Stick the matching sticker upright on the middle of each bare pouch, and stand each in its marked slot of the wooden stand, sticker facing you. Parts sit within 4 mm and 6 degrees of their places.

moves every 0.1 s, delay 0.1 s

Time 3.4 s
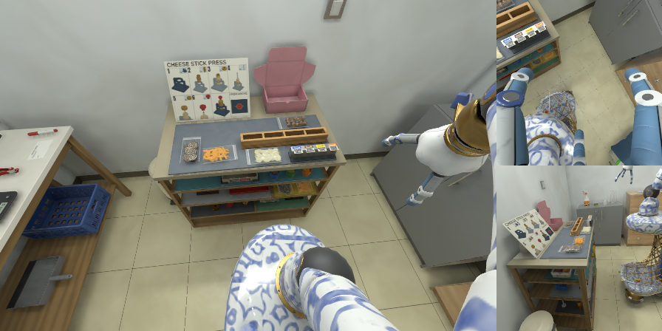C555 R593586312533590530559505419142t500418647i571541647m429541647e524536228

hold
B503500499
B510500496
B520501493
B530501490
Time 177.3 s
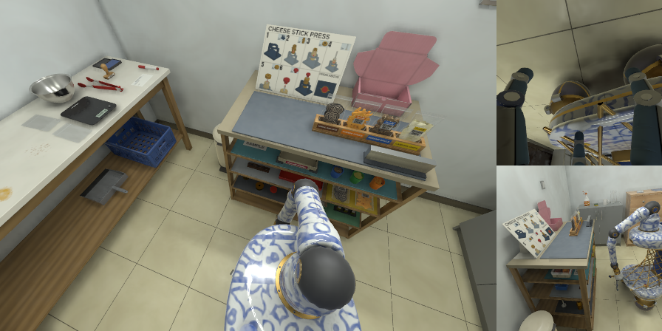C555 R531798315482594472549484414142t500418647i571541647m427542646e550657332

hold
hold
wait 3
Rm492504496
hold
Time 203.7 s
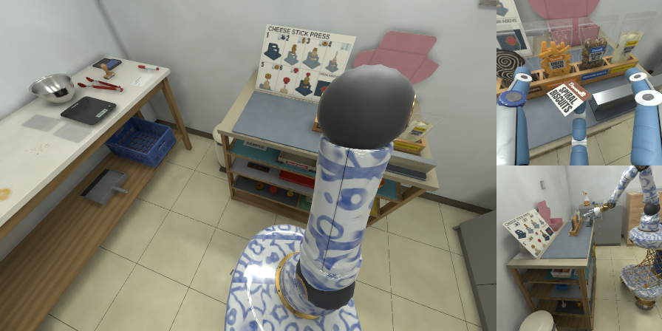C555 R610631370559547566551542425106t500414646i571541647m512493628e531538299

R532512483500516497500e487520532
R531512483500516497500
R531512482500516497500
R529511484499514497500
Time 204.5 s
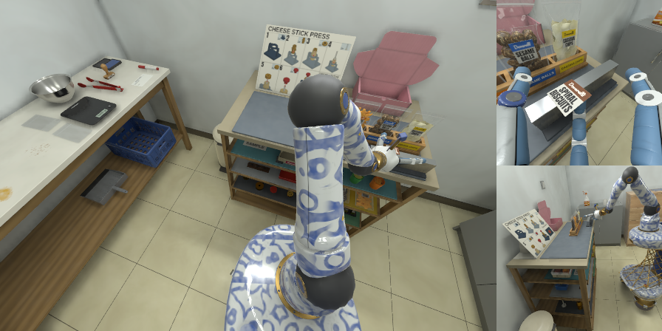C555 R631640358581542541525539411106t500414646i571541647m512493628e527553319

R501503499500501500500
R500500500
hold
hold
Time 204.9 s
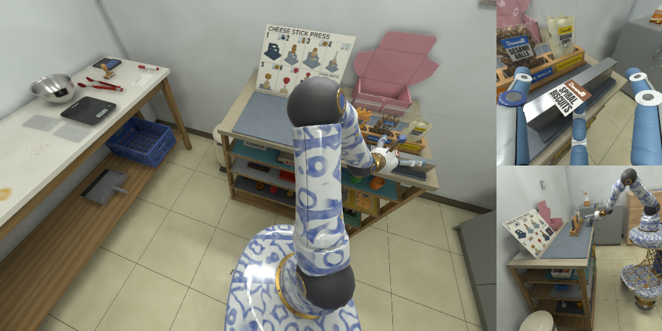C555 R632641358581542540524539411106t500414646i571541647m512493628e527554320

hold
R500503502
R501506504
R501508505
R501508505
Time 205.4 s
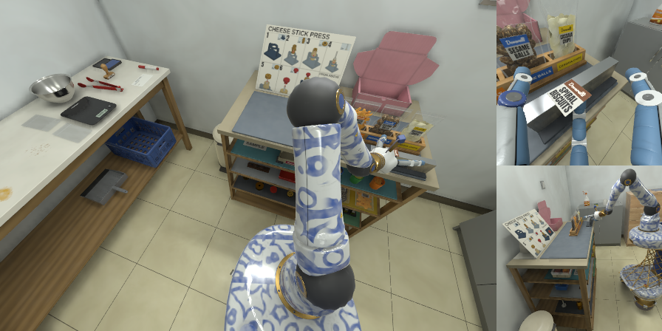C555 R632642358581542540524539411106t500414646i571541647m512493628e527555321

R501507504e497510509
R501507504e497509508
Re499505504
hold
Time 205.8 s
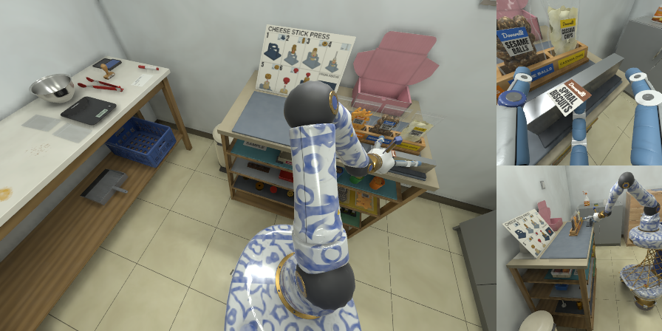C555 R632646360581542540524539411106t500414646i571541647m512493628e527559325

hold
R500500500
hold
R500501501
R501502502
R501503502
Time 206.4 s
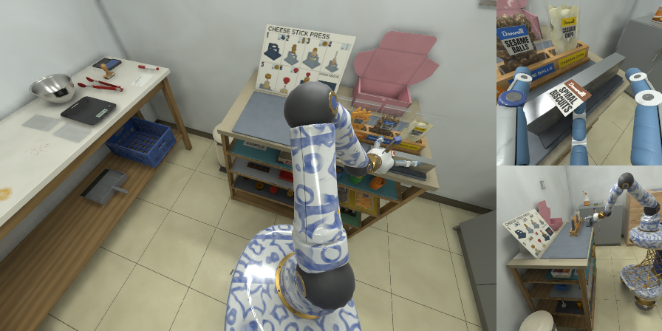C555 R632646361581542540524539411106t500414646i571541647m512493628e527559325

R501503501
R500503501
R500503500
R500503500
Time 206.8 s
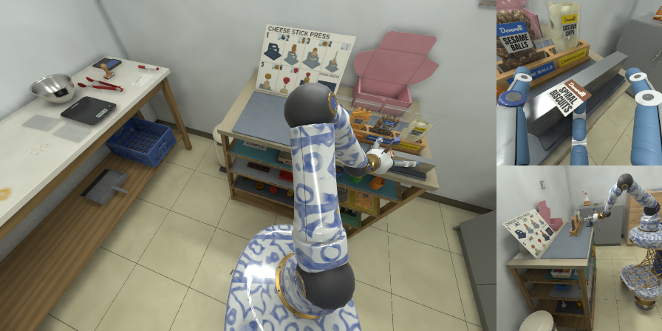C555 R633648361581542540524539411106t500414646i571541647m512493628e527560326

R500503500
hold
hold
hold
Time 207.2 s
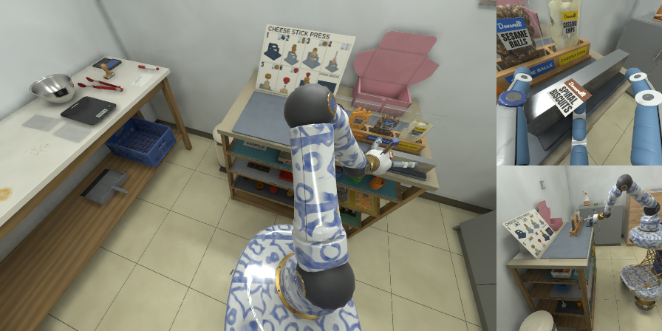C555 R633649361581542540524539411106t500414646i571541647m512493628e528561327

R500501500
hold
R500502500
hold
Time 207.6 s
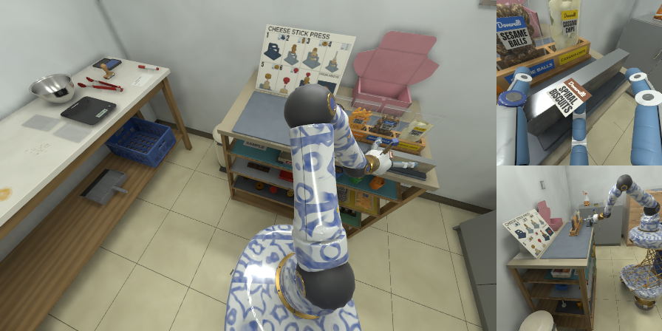C555 R633649361581542540524539411106t500414646i571541647m512493628e528561327

R500502500
hold
hold
R500500500
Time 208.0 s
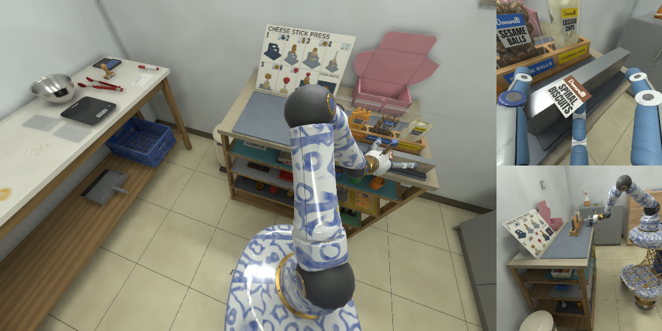C555 R633650361581542540524539411106t500414646i571541647m513493628e528562327

hold
hold
hold
R499495499
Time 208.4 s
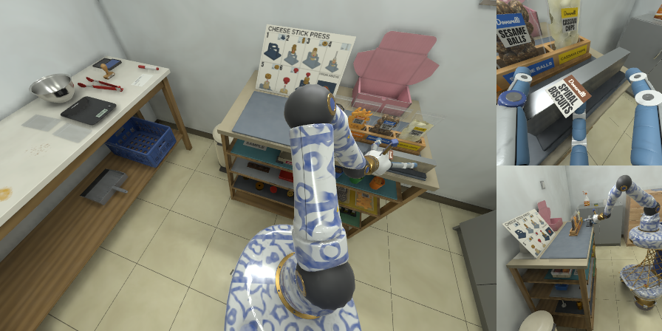C555 R633650361581542540524539411106t500414646i571541647m513493628e528562327

R498489498
R497486498
R497486498
R497486498
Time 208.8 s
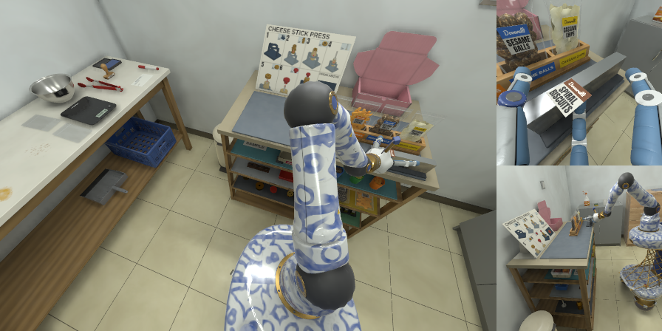C555 R632645361581542540524539411106t500414646i571541647m513493628e527557324

R498486498
R498488498
R498491499
R499495499
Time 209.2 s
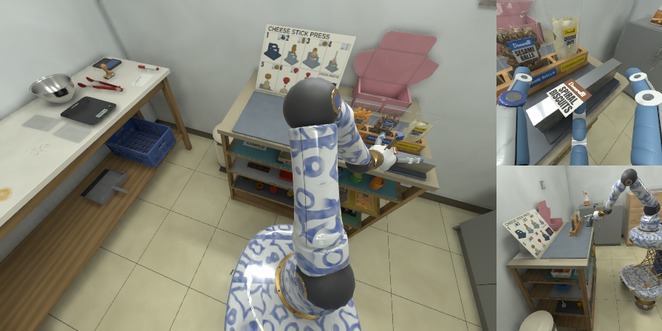C555 R631640360581542541524539411106t500414646i571541647m513493628e525554320

hold
hold
Rm497502506
Rm490506510
Rm488507511
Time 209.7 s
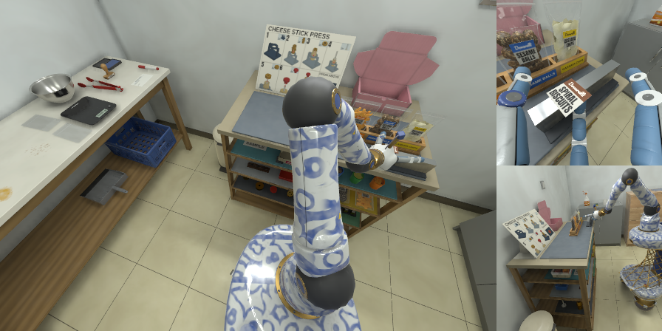C555 R631640360581542540524539411105t500414646i571541647m511494630e525553319

Rm487507510
Rm486508509
Rm489506507
Rm494503505
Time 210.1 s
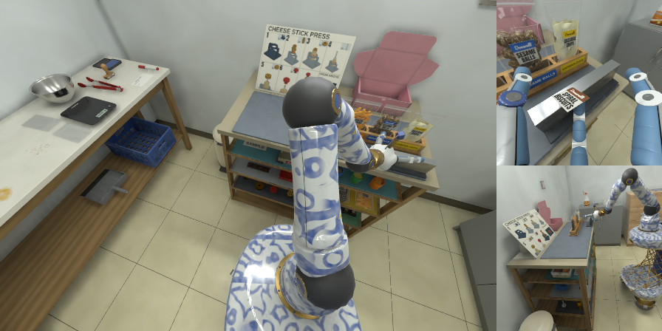C555 R631640360581542540524539411099t500414646i571541647m496502643e525553319

R500499500m503498501
Rm507496499
Rm507496499
Rm507497499
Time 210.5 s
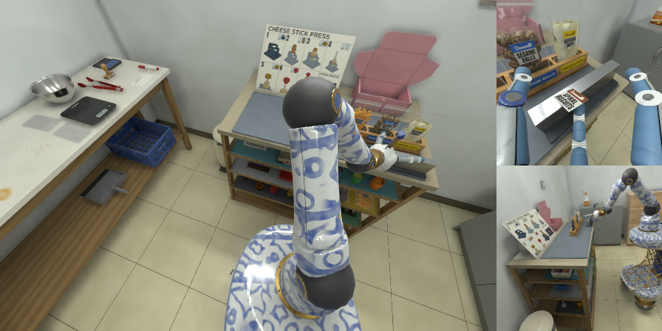C555 R631639360581542540524539411098t500415646i571541647m497502645e525553319

Rm506497499
Rm503499501
Rm496503504
Rm489507506
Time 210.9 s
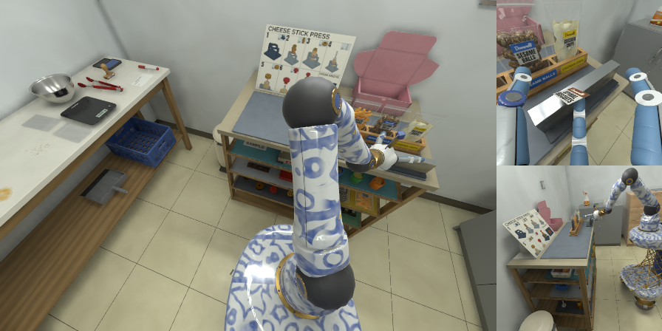C555 R631639360581542540524539411097t500415646i571541647m502499645e525553319

Rm490506504
Rm493503501
Rm492503500
Rm498500498
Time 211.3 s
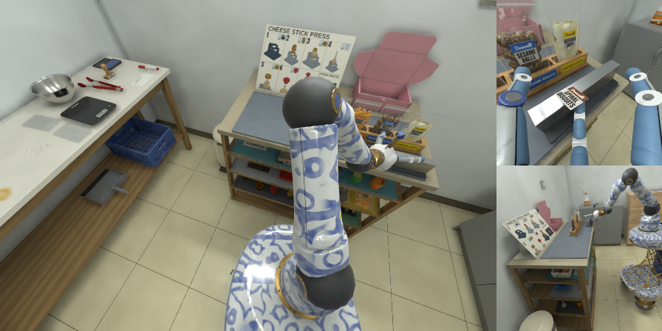C555 R631639360581542540524539411102t500414646i571541647m492505649e525553319

Rm503498498
hold
Rm505498499
hold
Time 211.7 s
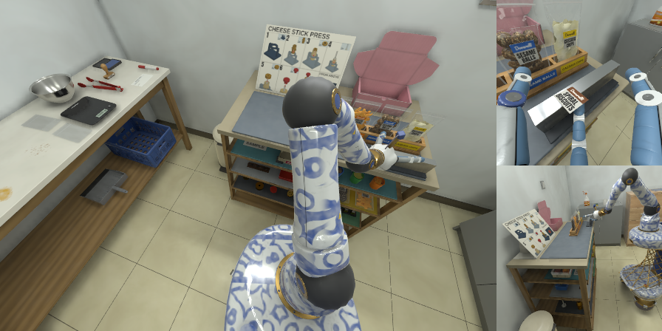C555 R631639360581542540524539411101t500415646i571541647m493504647e525553319

hold
hold
Rt500502500
Rt500503500
Rt500522506
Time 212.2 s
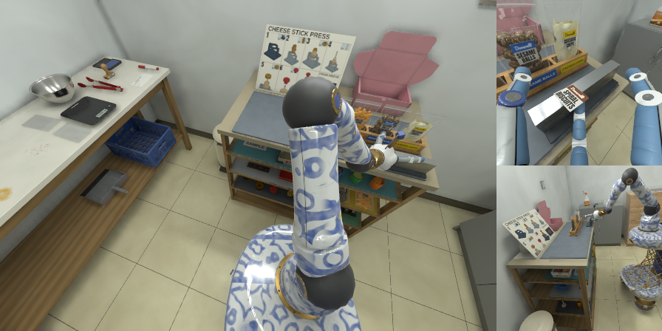C555 R631639360581542540524539411099t500416646i571541647m495503647e525553319

Rt500527507
Rt500527505
Rt500523502
Rt500517499
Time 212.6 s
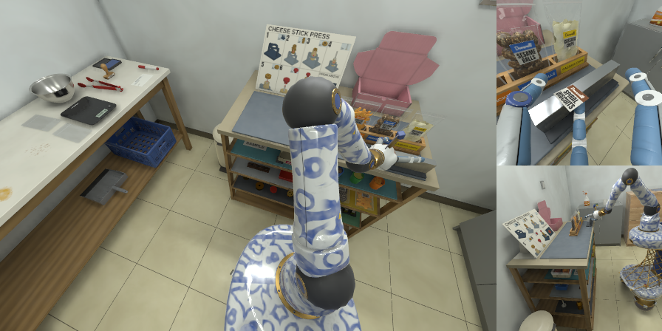C555 R631639360581542540524539411080t500444653i571541647m495503647e525553319

Rt500515498
Rt500512497
Rt500511496
Rt500510495
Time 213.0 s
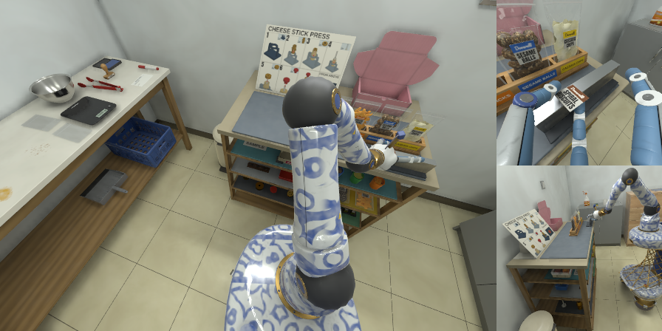C555 R631639360581542540524539411067t500463651i571541647m495503647e525553319

hold
hold
Rt500501500
hold
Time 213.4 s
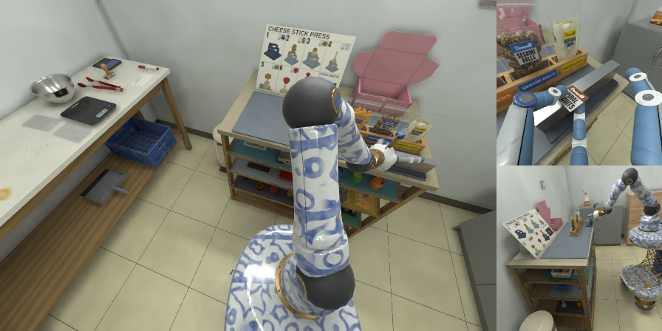C555 R631639360581542540524539411062t500471646i571541647m495503647e525553319

R500501501
R501503502
R501504502
R501504501
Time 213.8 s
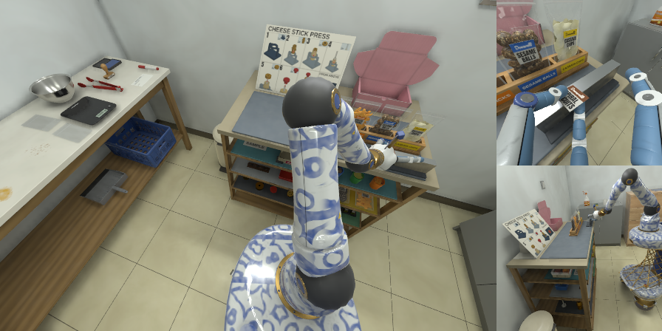C555 R631640360581542540524539411062t500471647i571541647m495503647e525554320

R500503500
R500504500
R500504500
R500504501
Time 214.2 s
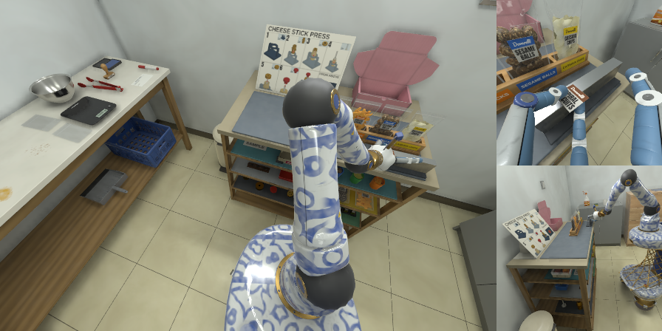C555 R631642361581542540524539411062t500471647i571541647m495503647e526555321

hold
R500501500
hold
hold
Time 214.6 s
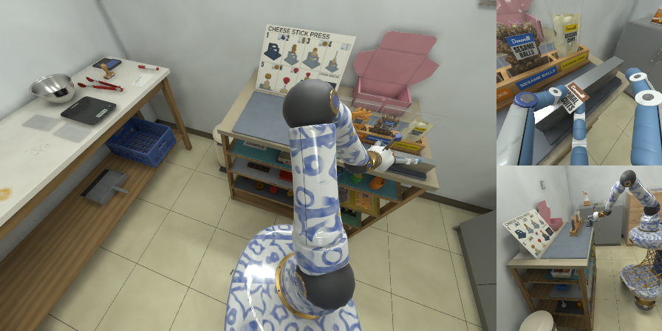C555 R631643361581542540524539411061t500471647i571541647m496503647e526556322

hold
R500501500
Rt500501499
hold
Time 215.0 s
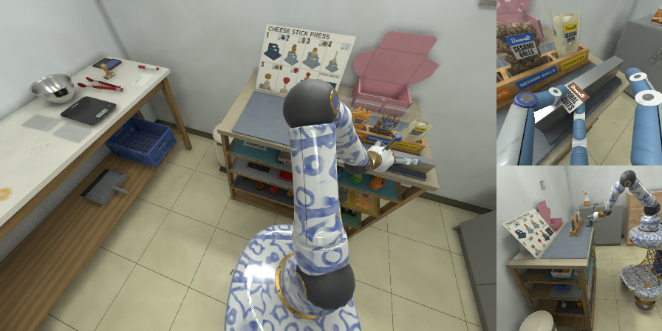C555 R631643361581542540524539411061t500471647i571541647m496503647e526556322

hold
Rm493504500
Rt500501500
Rt500501501
Rm493504499
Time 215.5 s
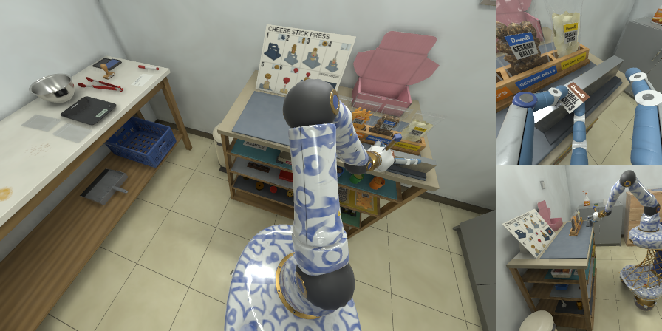C555 R631643361581542540524539411065t500472646i571541647m491505646e526556322

Rt500501501m493504499
Rt500500501m492504500
Rm493504501
Rt500500499
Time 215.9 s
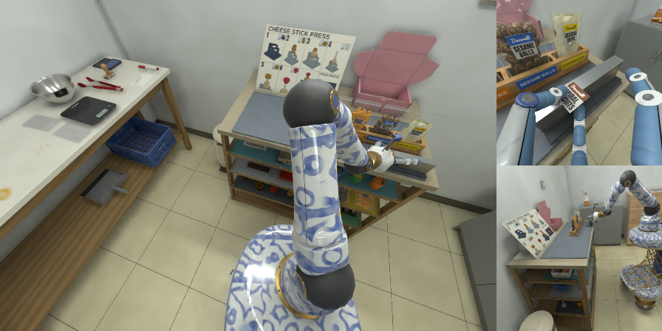C555 R631643361581542541524540411071t500472648i571541647m483510646e526556322

hold
Rt500499497
hold
hold
R501500501t500500501
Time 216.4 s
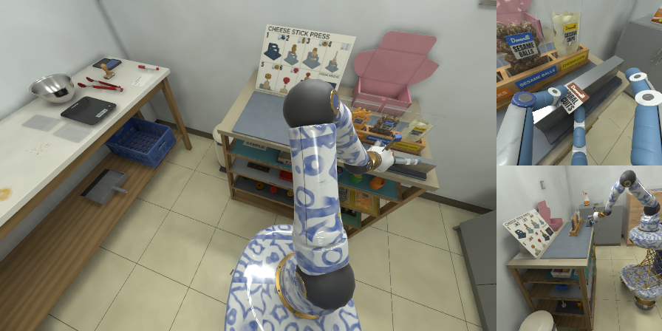C555 R631643361581542540524539411073t500471645i571541647m481511646e526556322

R501500502t500501502
R501500502t500502504
R501500502t500503504
hold
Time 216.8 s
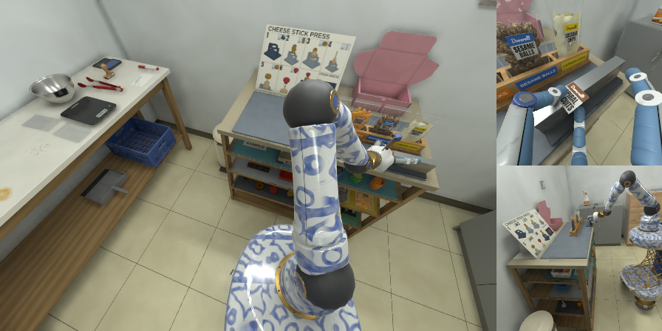C555 R631643361581542541524539411073t500471647i571541647m481512646e526556322

Rt500502500
R501501500499501500500t500500497
Rt500496496
Rt500493496
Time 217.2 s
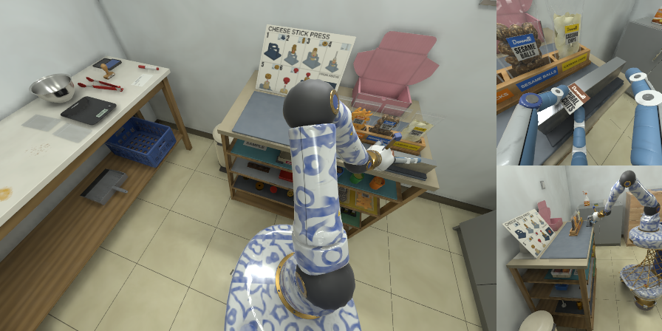C555 R631643362581542540523539411073t500472648i571541647m481512646e526557323

Rt500494495
R500499500t500497497
R500498500t500503501
R500497500t500505503
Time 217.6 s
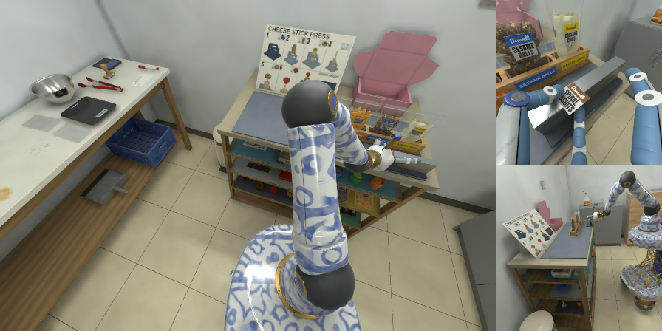C555 R631643362581543540523539411076t500466643i571541647m481512646e526556322

R499497500
R500497500e497500500
R500497500t500501501
hold
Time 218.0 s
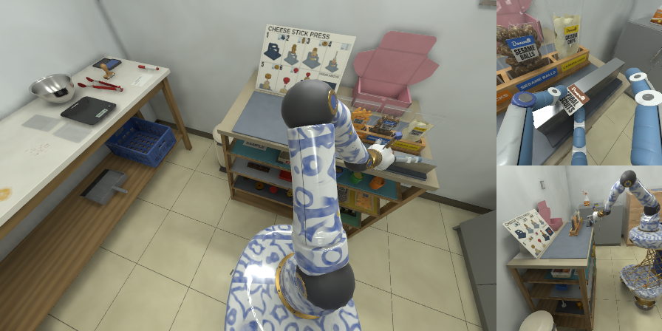C555 R631642362581543540523539411073t500471646i571541647m481512646e525556322

hold
hold
R497499492
R494497483
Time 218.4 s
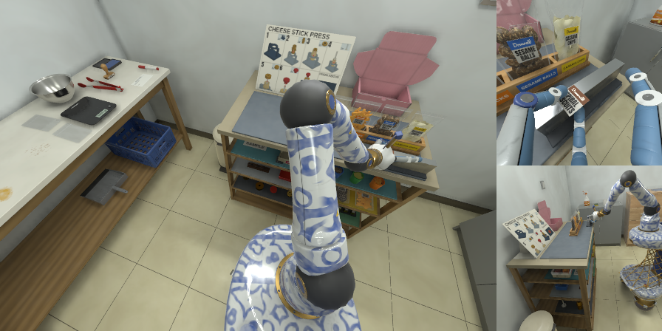C555 R631642361581543540523539411073t500471647i571541647m481512646e524556321

R492491475
R490485474499499500500
R490475478494495499500
R490468486487491498500e489472459
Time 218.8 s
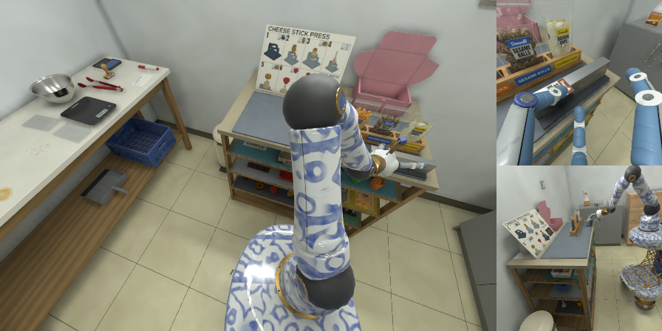C555 R627635351581543541526536410073t500471647i571541647m481512646e524546311

R487470497482487496500
R483476506479484495500
R482482511478482495500
R482486513478482494500
